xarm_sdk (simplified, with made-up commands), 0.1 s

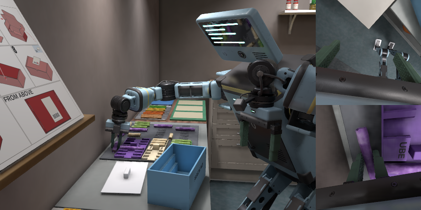R 624 -380 24, 13 -5 -99, -92 36 -14, 20. L 401 358 230, 0 0 -100, 0 -100 0, 110. Base. Camera 940 996 519, -35 -91 -21, -93 36 0
right.set_servo_cartesian([623.6, -379.6, 23.8, -172.0, -0.1, -111.3])
right.set_gripper_position(155)
left.set_servo_cartesian([401.0, 357.7, 229.9, 179.7, -0.2, -0.1])
left.set_gripper_position(850)
base.move(0.0, 0.0, 0.0)

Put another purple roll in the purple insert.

right.set_servo_cartesian([623.7, -379.1, 39.3, -172.0, -0.1, -111.1])
right.set_gripper_position(153)
left.set_servo_cartesian([400.8, 357.5, 229.7, 179.7, -0.3, -0.1])
